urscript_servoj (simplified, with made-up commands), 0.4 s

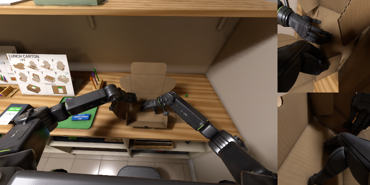R joints 33 27 -49 88 -114 63 136, 478 -48 14, 1 2 -100, 18 98 2, 81, tips 12 -7 103, 18 89 104, 4 90 106, -10 90 102, -24 88 86. L joints 49 40 -71 103 -128 51 138, 519 86 70, 51 15 -85, 1 98 18, 2, tips 13 -40 103, 17 -51 105, 3 -58 106, -11 -58 102, -24 -60 92. Torso joints 845. Base. Head 3 50. Camera 127 5 631, 64 3 -77, 5 -100 0
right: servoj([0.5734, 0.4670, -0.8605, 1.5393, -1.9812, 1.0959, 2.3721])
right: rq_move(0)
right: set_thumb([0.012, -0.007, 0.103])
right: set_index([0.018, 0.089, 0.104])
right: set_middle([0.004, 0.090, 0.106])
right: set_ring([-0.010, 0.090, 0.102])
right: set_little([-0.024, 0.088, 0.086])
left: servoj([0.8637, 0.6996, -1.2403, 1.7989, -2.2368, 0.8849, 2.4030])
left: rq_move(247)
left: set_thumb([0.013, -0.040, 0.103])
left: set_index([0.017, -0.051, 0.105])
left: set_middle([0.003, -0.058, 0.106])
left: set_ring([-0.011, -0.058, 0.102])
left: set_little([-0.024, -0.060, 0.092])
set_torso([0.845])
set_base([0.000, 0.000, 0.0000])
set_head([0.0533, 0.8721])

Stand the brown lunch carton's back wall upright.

right: servoj([0.5797, 0.4572, -0.8722, 1.5148, -1.9923, 1.1057, 2.3746])
right: rq_move(37)
right: set_thumb([0.012, -0.006, 0.103])
right: set_middle([0.003, 0.082, 0.107])
right: set_ring([-0.011, 0.090, 0.102])
left: servoj([0.8232, 0.7041, -1.2561, 1.8232, -2.3259, 0.8760, 2.4305])
left: rq_move(255)
left: set_thumb([0.014, -0.050, 0.098])
left: set_index([0.017, -0.043, 0.103])
left: set_little([-0.023, -0.060, 0.092])
set_torso([0.844])
set_base([0.000, 0.000, -0.0004])
